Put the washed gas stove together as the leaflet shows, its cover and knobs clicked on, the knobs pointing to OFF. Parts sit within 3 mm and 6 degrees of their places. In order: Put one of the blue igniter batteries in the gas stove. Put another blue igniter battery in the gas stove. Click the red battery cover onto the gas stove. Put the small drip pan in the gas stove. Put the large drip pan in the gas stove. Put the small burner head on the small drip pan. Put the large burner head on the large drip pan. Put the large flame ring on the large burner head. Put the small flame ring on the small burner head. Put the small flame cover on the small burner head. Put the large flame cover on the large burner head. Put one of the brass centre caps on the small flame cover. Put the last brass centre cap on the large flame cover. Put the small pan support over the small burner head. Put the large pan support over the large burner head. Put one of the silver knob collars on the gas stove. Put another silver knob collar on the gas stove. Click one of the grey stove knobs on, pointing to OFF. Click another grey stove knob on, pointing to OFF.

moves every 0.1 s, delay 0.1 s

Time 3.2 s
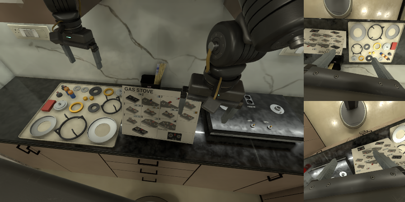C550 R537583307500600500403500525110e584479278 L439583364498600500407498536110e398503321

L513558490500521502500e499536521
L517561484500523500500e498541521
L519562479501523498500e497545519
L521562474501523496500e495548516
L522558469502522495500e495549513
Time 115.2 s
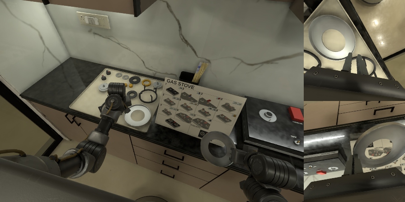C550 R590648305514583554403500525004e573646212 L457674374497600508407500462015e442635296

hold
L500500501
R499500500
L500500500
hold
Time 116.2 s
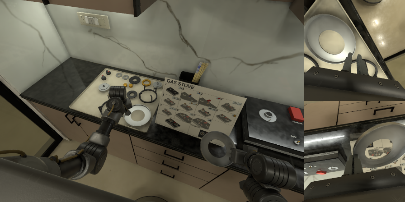C550 R590648305514583554403500525004e573646212 L457681374497600508407500462015e443636295

L499522499
L500517499
L500511500
L500507500
L500504500
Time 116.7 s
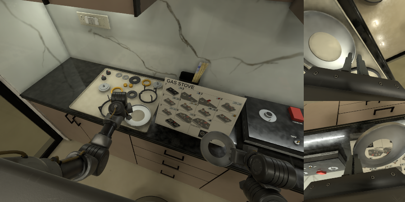C550 R590648305514583554403500525004e573646212 L457690374497600508407500462015e445636293

L500502500500500500485
hold
hold
hold
hold
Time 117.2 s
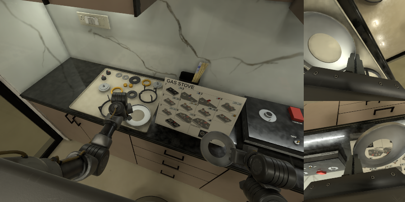C550 R590648305514583554403500525004e572646212 L457691374497600507407500462003e445636294

hold
L500489500
L500477500
L500462500502502499500
L500454498505505499500
L500451488510511500500
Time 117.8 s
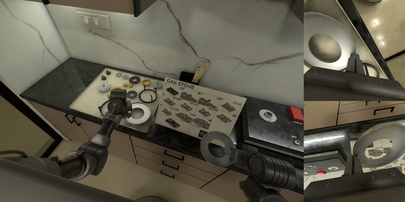C550 R590648305514583554403500525004e573646212 L457680373497600509407501464003e442636293

L501454476514517501500
L501462464517519501500
L501469457517519501500
L502473454517519501500
R500499499 L503474456516519501500
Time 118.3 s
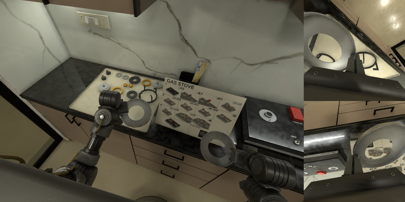C550 R590648305514583554403500525004e573646212 L458659358502593536400504494003e432644271

R500499500 L502477460514517501500
L501480464511515501500
L501484472509512500500
L502487479507509500500
L501493489504504500500
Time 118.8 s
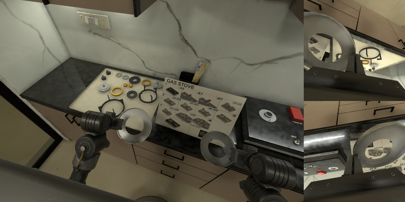C550 R590648305514583554403500525004e573646212 L459649340513584553402501522003e430646250

hold
L500500500
hold
B500500499
L500499499500500499500 B500500496
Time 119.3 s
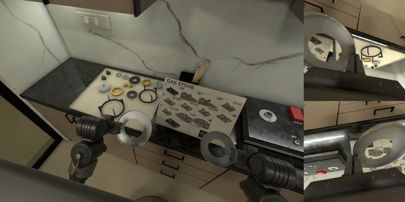C550 R590648305514583554403500525004e573646212 L459648338514583554403500524003e429646248

B500500490
B500500482
B500500475
R501500499 L502500500 B500500468
B500500462
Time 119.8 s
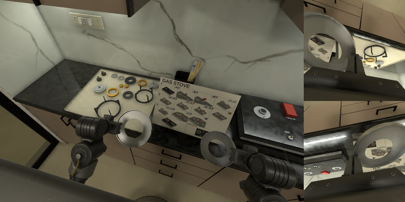C550 R590648305514583554403500525004e573646212 L459648338514583554403500524003e430646248

B500500455
B500500449
L501499500 B500500442
B500500438
B500500433
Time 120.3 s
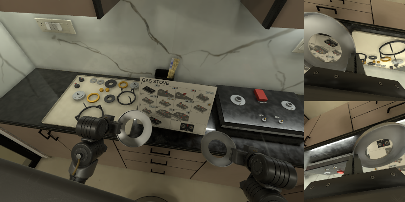C550 R591648305514583554403500525004e573646212 L459648338514583554403500524003e429646248

R500499499 B500500429
L501499499500501499500 B500500424
B500500420
R500500499 B500500417
B500500416
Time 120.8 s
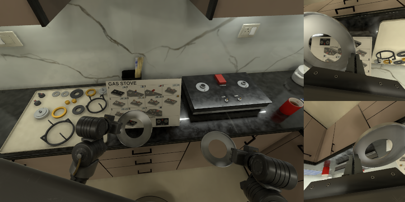C550 R591648305514583554403500525004e573646212 L459648338515583554403501525003e430646248

B500500414
B500500413
B500500412
B500500412
B500500414
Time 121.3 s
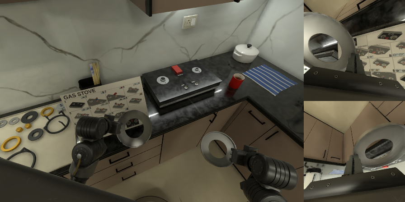C550 R591648305514583554403500525004e572646209 L459648338515583554403501525003e431646250

B500500415
B500500417
B500500418
B500500422
B500500426
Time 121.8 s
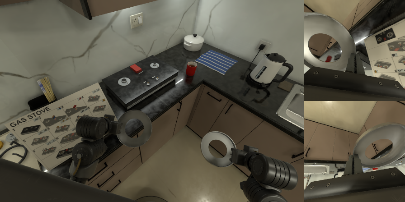C550 R591648305514583554403500525004e572646209 L459648338515583554403501525003e431646250

B500500430
B500500435
B500500441
B500500447
R499499500 B500500453
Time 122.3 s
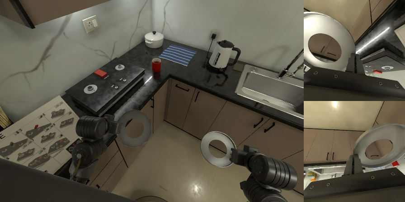C550 R591648305514583554403500525004e572646210 L459648338515583554403501525003e431646249

L499499500 B500500458
B500500465
B500500472
R499500501 B500500479
B500500487
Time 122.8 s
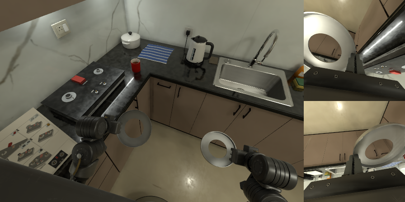C550 R590648305514583554403500525004e572646211 L459648338515583554403501525003e430646249

L499500499500499500500 B500500494
R499499500
hold
hold
hold
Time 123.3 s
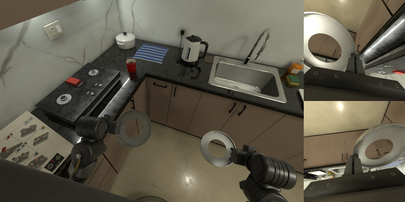C550 R590648305514583554403500525004e573646212 L459648338514583554403500524003e429646248

hold
B503500500
B509500499
B518500499
B526500498
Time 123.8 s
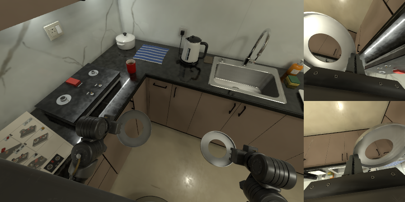C550 R591647306514582555403500525004e573646213 L459648339514583555403500524003e430646250

B533500498
B541500498
B548500498
B553500497
L500500501 B559500496
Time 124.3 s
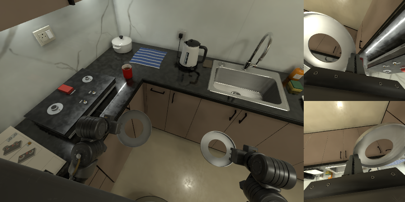C550 R590648305514583555403500525004e573646212 L459648338514583554403500524003e430646249

B564500496
B567500496
B571500496
B573500496
B574499496
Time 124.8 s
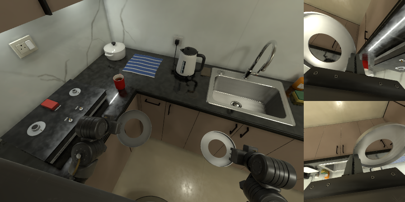C550 R590648305514583554403500525004e572646208 L459648338514583554403500524003e428646244

B574499495
B573500497
B573500498
B571500497
B566500496
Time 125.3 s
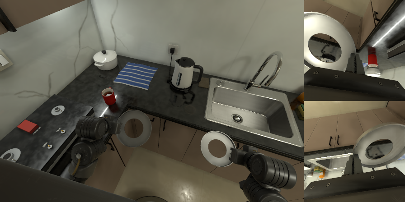C550 R590648305514583554403500525004e572646212 L459648338514583554403500524003e429646248

B562500497
B558500496
B552500496
B545500497
B538500498
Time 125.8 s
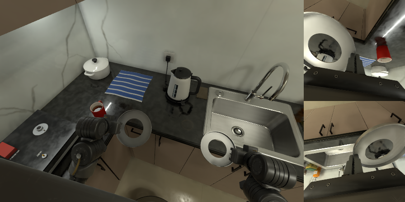C550 R590648305514583554403500525004e572646211 L458648338514583554403500524003e429646247

B531500498
B523500499
B516500499
hold
B502500503
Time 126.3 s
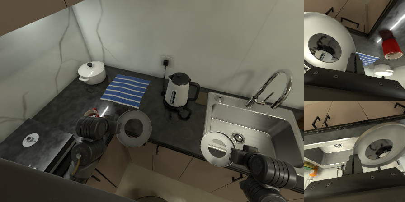C550 R590648305514583554403500525004e572646211 L458648338514583554403500524003e429646247

B499500510
B500500518
B500500526
B500500533
L500500500 B500500540
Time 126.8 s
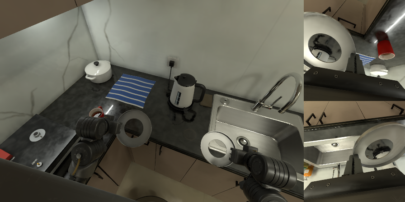C550 R590648305514583554403500525004e572646212 L458648338514583554403500524003e429646248

R499499500 B500500547
L499499498 B500500553
B500500559
B500500565
R499500501 L500499500 B500500569
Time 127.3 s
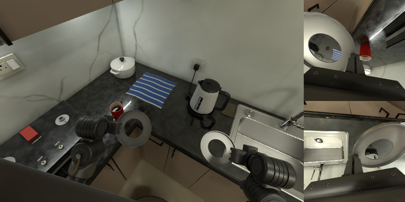C550 R590648305514583554403500525004e573646212 L458648338514583554403500524003e429646248

B500500574
B500500578
B500500581
B500500583
B500500587
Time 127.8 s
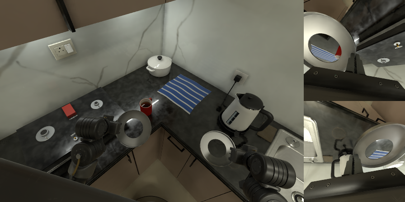C550 R590648305514583554403500525004e573646212 L458648338514583554403500524003e429646248

B500500587
R499499500 B500500587
B500500587
B500500586
L500499499 B500500585
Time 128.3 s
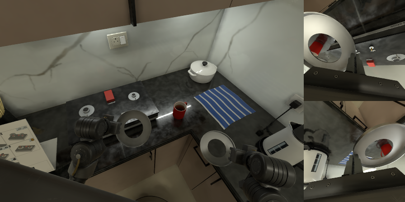C550 R590648305514583554403500525004e573646212 L458648338514583554403500524003e429646248

B499500583
B499500579
B500500575
B501500570
L501500500 B500500565
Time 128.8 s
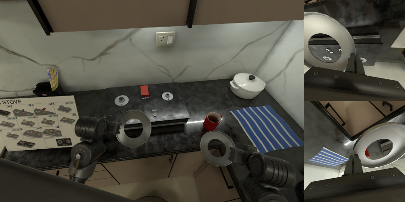C550 R590648306514583554403500525004e573646212 L458648338514583554403500524003e430646248

B500500559
R500499499 B500500553
R500499498 B500500547
L501499500 B500500540
B500500533
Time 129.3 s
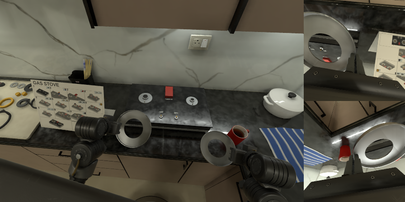C550 R590648305514583554403500525004e573646211 L458648338514583554403500524003e430646249

B500500526
R501500499 B500500518
L501499500 B500500510
hold
hold
